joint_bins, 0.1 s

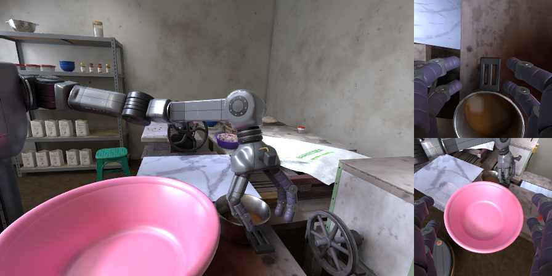R joints 68 52 -32 121 105 -77 82, 584 -42 1150, 25 78 -58, 96 -27 4, 151, tips 22 -87 176, 22 87 176, -22 87 176, -22 -87 176. L joints 77 32 -54 34 -111 77 -138, 891 336 836, 34 -14 -93, -69 -71 -14, 73, tips 22 46 176, 22 -46 176, -22 -46 176, -22 46 176. Torso joints 479. Camera 1009 -94 1136, -54 80 -26, 83 56 3

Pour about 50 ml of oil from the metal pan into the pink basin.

128 128 128 128 128 128 128 255 128 128 128 128 128 128 128 128 128 128 128 128 128 128 128 128 128 128 128 124 128 128 128 128 128 128 128 128 128 128 128 128 128
